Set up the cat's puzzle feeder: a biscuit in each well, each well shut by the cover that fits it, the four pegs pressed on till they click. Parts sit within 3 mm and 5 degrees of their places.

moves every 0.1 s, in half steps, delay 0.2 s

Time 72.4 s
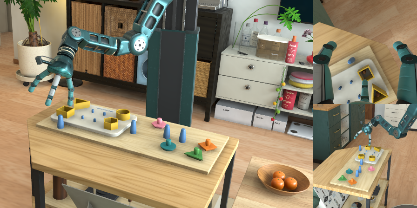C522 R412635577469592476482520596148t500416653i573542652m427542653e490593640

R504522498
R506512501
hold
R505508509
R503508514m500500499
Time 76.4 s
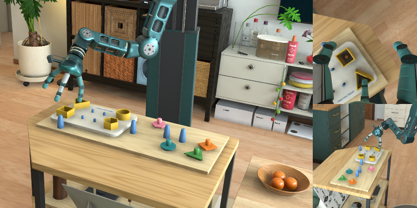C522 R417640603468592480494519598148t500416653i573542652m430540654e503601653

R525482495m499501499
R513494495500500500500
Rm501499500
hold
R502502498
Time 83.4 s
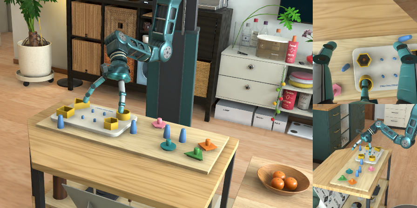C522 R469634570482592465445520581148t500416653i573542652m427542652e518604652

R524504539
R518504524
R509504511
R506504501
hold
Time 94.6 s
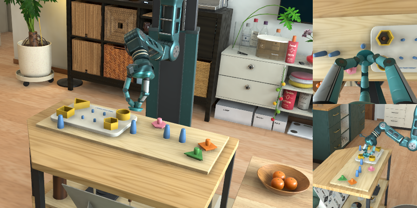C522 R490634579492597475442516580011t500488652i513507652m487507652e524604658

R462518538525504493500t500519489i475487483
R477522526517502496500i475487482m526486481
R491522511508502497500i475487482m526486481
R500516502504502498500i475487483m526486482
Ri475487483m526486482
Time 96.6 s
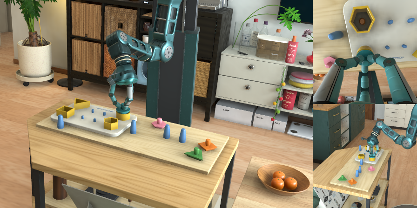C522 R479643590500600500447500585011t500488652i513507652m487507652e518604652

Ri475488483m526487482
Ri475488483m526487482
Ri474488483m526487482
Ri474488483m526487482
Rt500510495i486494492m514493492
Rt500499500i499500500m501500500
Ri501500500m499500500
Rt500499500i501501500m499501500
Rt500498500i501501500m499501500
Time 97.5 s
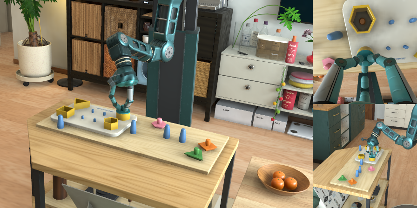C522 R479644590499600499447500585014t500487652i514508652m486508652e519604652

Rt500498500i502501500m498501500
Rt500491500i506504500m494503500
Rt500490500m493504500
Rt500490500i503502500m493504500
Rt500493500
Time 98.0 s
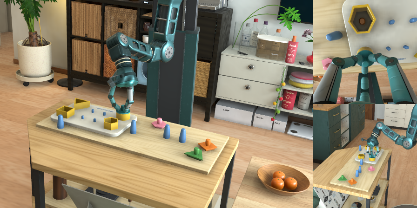C522 R479645590499600500447500585024t500481652i518510652m482510652e519604652

Rt500498500m500500501
Rt500506499i494497498m507496498
Rt500515495i485491493m516491493
Rt500521491i477487486m524486486
Rt500516493i482490489m518490489
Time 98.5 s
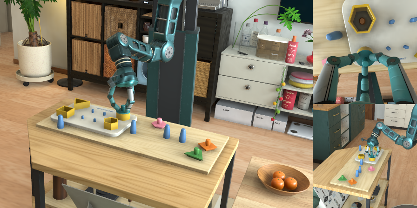C522 R479645590499600500447500585026t500477651i517510651m481511651e519604652

Rt500491504i509505504m492504504
Rt500489505i511506505m491505505
Rt500488505i512507505m490506505
R504502496t500496501i505503502m496503502
Rt500499500i500500501
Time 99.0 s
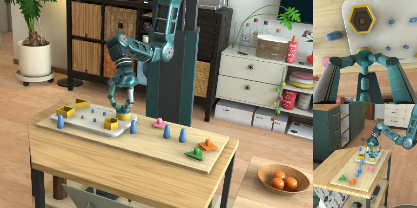C522 R479645590499600500447500585028t500478652i519511652m481511652e519604652

Rt500502499i498499499
hold
R504500498m501500500
R504484498
R506468497
R510468497498498502500
R518478498494498501500m501499499
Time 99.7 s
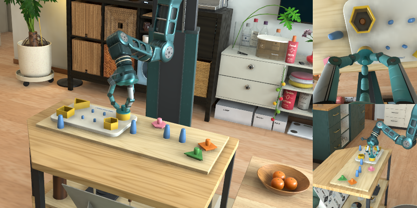C522 R479642590499600500447500585031t500477652i520512652m479512653e518604652

R534490498485496504500
R547498495479494510500
R557502494473492511500
R563504495469490511500
R573504494469488507500
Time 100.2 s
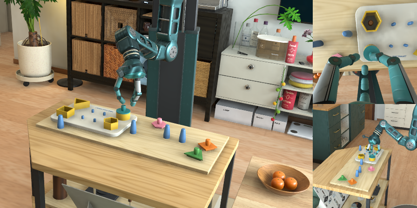C522 R485637589495599487444507582030t500477652i520512652m480511652e523604657

R581506490477484504500
R588512485496482498500
R588520481513482493500
R574530482517486494500
R554536488515490496500
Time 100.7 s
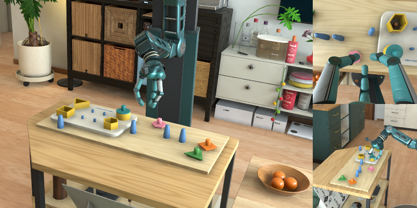C522 R504638587494595470433518572029t500477652i520512652m480511652e533604672

R533536493508494499500
R516528498504496498500
R508518499
hold
hold
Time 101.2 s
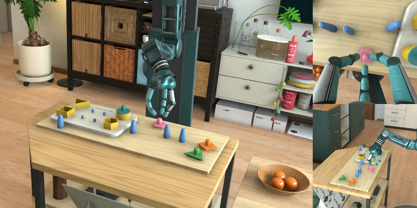C522 R514645585499598478428514568029t500477652i520512652m480511652e530604670

hold
R504508498506500501500
R504514496512500501500
R505518494518500500500
R505520494524500499500
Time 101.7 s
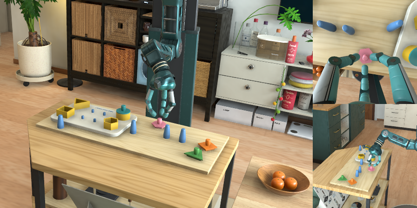C522 R514646585499598480428513568029t500477652i520512652m480511652e529604670

R503520494524500499500
R502520496520500500500
R504520498514500501500
R506518499508500501500
R504512498
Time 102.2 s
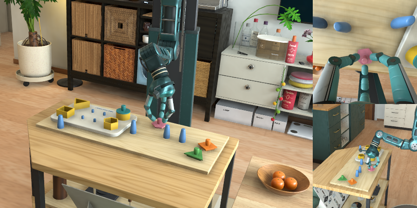C522 R513651585500600498428501569029t500477652i520512652m480511652e526604660

hold
hold
hold
Rt500505500i496498500m503498500
R504504498
Rt500505500i496498500m503498500
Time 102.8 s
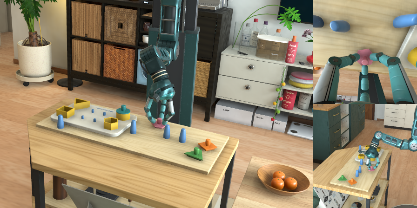C522 R514652585500600500428500569029t500477652i520512652m481511652e526604659

Rt500505500i496498500m504498500
Rt500505500i496498500
Rt500505500i496498500m504498500
Rt500500499i499500500m504498500
Rt500499500m504498500
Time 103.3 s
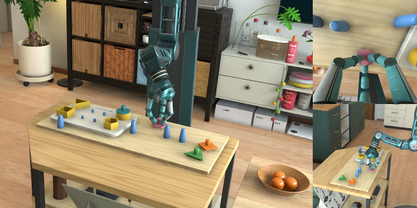C522 R514652585500600500428500569016t500485653i515509653m486508652e526604659

Rt500509496i490494494m508495495
Rt500516493i482489489m516491489
Rt500516492i480488488m518490488
hold
hold
R504488498500502500500
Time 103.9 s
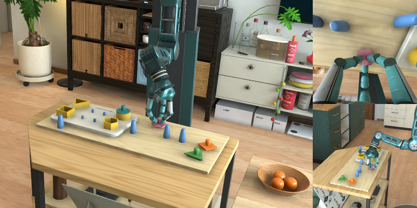C522 R514653585500600500428500569012t500487652i514508652m488507651e526604659

R502472498496502500500
R496454498488506501500
R488446495480508502500
R473448489474510503500
R459458486469512505500
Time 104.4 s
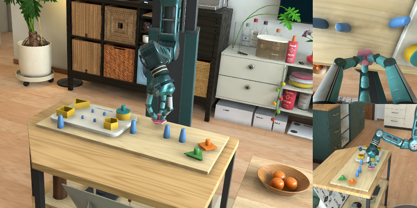C522 R513647585500600495429503571012t500487652i513508652m488507651e526604661

R448474480469514507500
R438486475471516507500t500516492i479489488m518490489
R427496470485518504500t500515492i481490489m517491490
R419502465504520502500i481490488m517491490
R422502462518518498500t500517491i478488486m519490488
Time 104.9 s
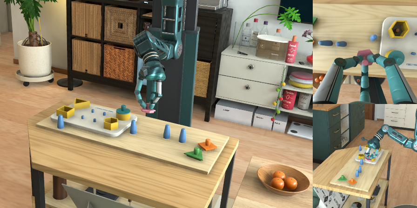C522 R500636581494595470437520575012t500487652i513508652m488507651e529604666

R429502464527516493500t500516492i479489488m518491489
R437502469529512491500t500518490i477488485m520489487
R443504472529510491500t500520489i474487483m523488485
R450506475525510491500t500521488i473486482m524487484
R458510479519508492500i473486482m524488484
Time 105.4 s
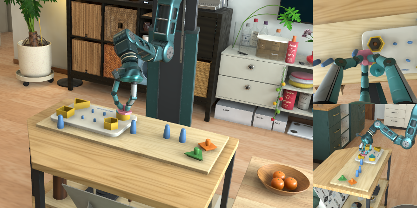C522 R480636573494599484449511586011t500487652i513508652m488507651e517603647

R471514487513504495500t500518490i476488485m521489487
R485514492508502499500t500516491i478489487m518491489
R496510496t500515492i480491488m516492490
Ri480491488m517492490
Ri480491488m517492490
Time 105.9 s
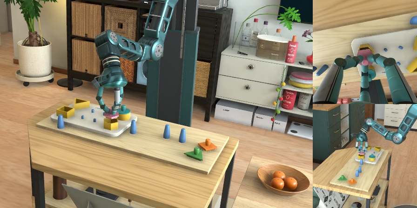C522 R469639569500600500455500589011t500487652i513508652m488507651e507598635

Ri480491488m517492490
Ri480491488m517492490
Ri480491488m517492490
R504502498500500500500i480491488m517492490
Ri479491488m517492490
R504504498i479491488m517493490
R504510498500498500500i479491488m517493490
R504518498498498500500i479491488m517493491
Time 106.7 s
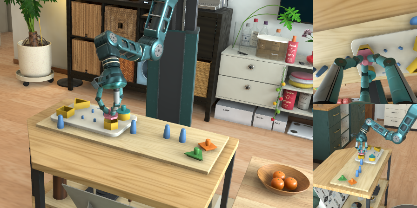C522 R469639569500600500455500589011t500487652i513508652m488507651e507598635

R504522498i479491488m517493491
R506520501i479491488m517493491
R506516501i479492488m517493490
R504514498i479492488m517493490
R502510498i479492488m517493490
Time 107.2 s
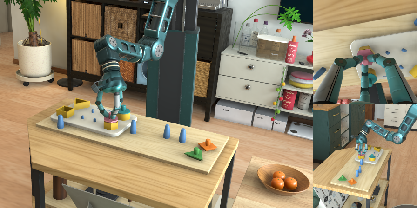C522 R470643569500600499454501589012t500487652i513508652m488507652e507598636

Ri479492488m517493490
Rt500517490i477490486m519492488
Rt500519489i474489484m522490486
Rt500515492i479491488m518492490
Rt500505498i493497497m506497497
Rt500499500i501500500m499500500
Rt500499500i501501500m499501500
Rt500498500i501501500m499501500
Rt500498500i502501500m498501500
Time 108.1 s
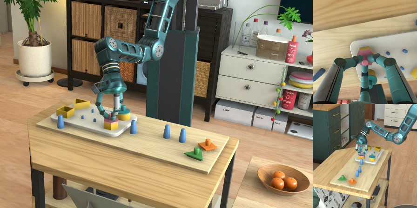C522 R469644569500600499454501589013t500486652i514508652m487507652e507598636

Rt500493500i505503500m495503500
Rt500493500i506503500m494504500
Ri506503500m496502500
Ri502501500
hold
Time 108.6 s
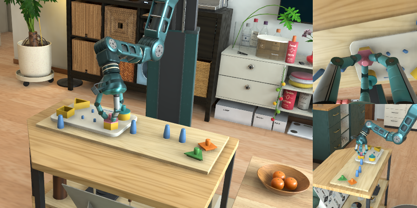C522 R469644569500600499454501589025t500479652i519511652m482510652e507598636

hold
R504482498
R506466499
R513466495498498502500i499499500
R525478491494498503500
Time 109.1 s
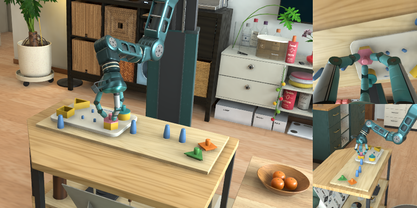C522 R469642569500600499454501589029t500477652i521512652m481511652e507598636

R546488481483496506500
R563496472475494509500
R574502470469490511500
R576504470467490511500
R582506466465488508500
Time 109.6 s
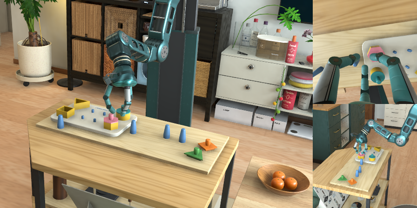C522 R479637564495599485451511586028t500477652i520511652m481511652e513600639

R591506459467484507500
R599506454478482502500
R606504449488480499500
R606504445496480498500
R606504445498480496500
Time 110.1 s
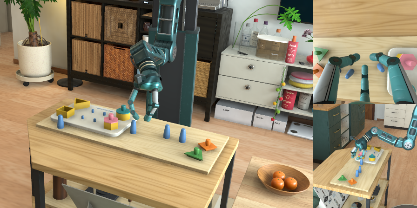C522 R501637553493591459439529574028t500477652i520511652m481511652e522604650

R606504445505480494500
R604504445511480495500
R602506446516482498500
R596514450518484500500
R579528458516488500500
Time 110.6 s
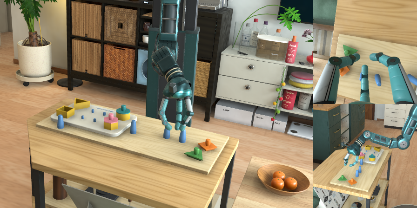C522 R528637539503592462427528563028t500477652i520511652m481511652e524601638

R557538470512492501500
R532538483506496501500
R513530493502498500500
R504518498
hold
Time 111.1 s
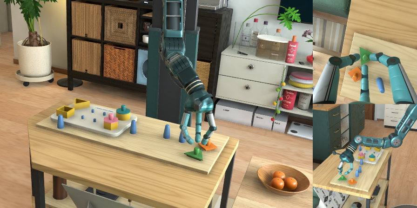C522 R544645531505596472422521559028t500477652i520511652m481511652e529595623

hold
hold
R502504498502500500500
R500506498504500500500
R500508496506500503500
R502512496512500503500
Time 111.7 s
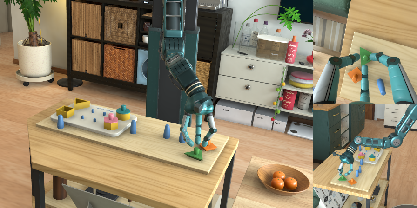C522 R544646531505596473422521559028t500477652i520511652m481511652e529595622

R505516494520500504500
R503518492524500505500
R503518492526500505500
R503518494524500505500
R503516494520500504500
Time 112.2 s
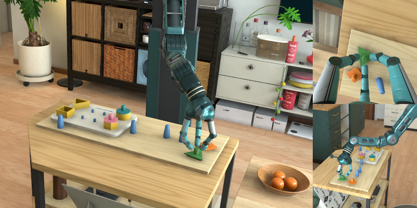C522 R543649531502599487421510561028t500477652i520511652m481511652e530591615

R502516498514500503500
R502516498508500503500
R502516498
hold
hold
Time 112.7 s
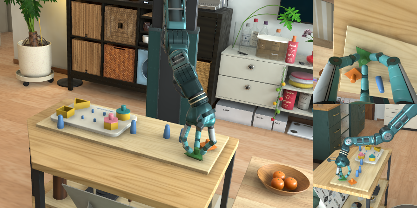C522 R543652531500600500421500561028t500477652i520511652m481511652e531584606

hold
hold
hold
R500506496
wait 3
Rt500505500i496498500m503498500
hold
Rt500505500i496498500
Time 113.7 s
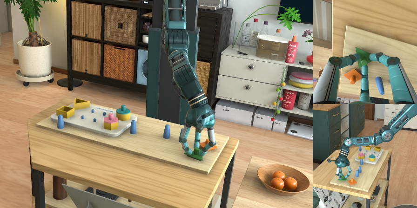C522 R543653531500600500421500561028t500477652i520511652m481511652e531584605

R502506496t500505500i496498500m503498500
Rt500505500i496498500m503498500
Rt500505500i496498500m503498500
R502504496t500499500i500500501m504498500
Rt500507496i491495495m509495495
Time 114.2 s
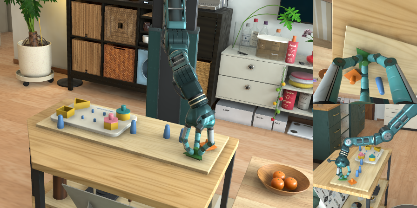C522 R543653531500600500421500561016t500485653i515508652m485509652e531583605

Rt500515491i481489487m518490488
Rt500516491i480488487m518490488
Rt500514493i482489489m516491490
hold
hold
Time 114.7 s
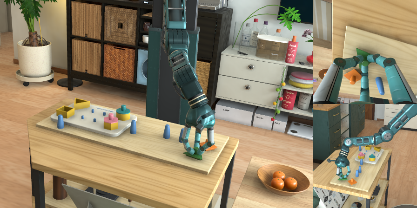C522 R543653531500600500421500561012t500487651i513507652m487507651e531583605

R502488498498502500500
R502472498494502497500
R500454502486504497500
R493446505476506495500
R487442513471508493500t500515493i481489488m517490490
R480444520467508492500t500517491i479487485m520489487
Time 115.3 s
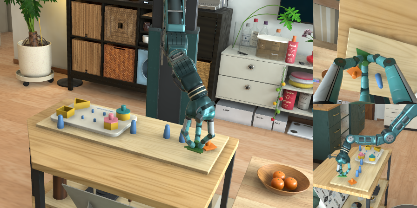C522 R543645531502600492422506563012t500487652i513507652m487507651e530587610

R469452529464510494500t500519489i476486483m522487485
R456464538466510494500i475485482m523487484
R436480550474514497500t500519489
R423494558484516498500
R415504563494518501500
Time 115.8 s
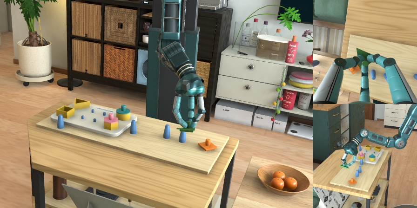C522 R534632537505593462429530563011t500487652i513507652m487507651e527599631

R413506563502520502500
R413504561504522502500
R415504561506522503500
R415504561506522503500
R413504563506524503500
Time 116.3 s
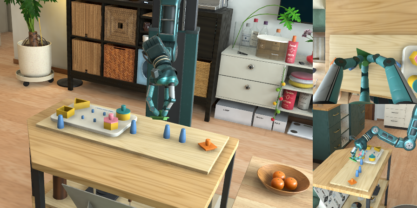C522 R511631554498591458440532573011t500487652i513507652m487507651e524604650

R413504563506524503500
R415504561506524505500
R413504561506524505500
R413504561506526505500
R413504563506526505500
